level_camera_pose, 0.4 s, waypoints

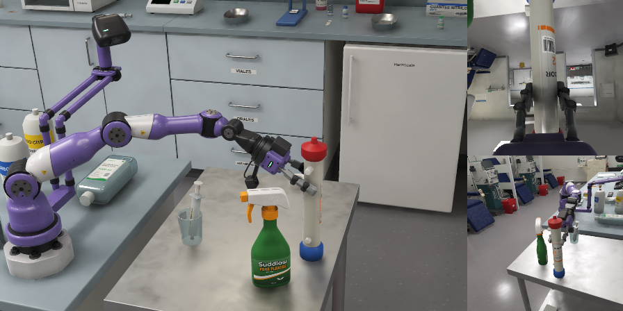R 142 661 1185, 81 49 -32, 37 0 93, 38. Camera 846, -2 44 90, 100 4 0
R536665546581549468537500593038

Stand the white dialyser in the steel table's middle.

R533659549580550468537500593029
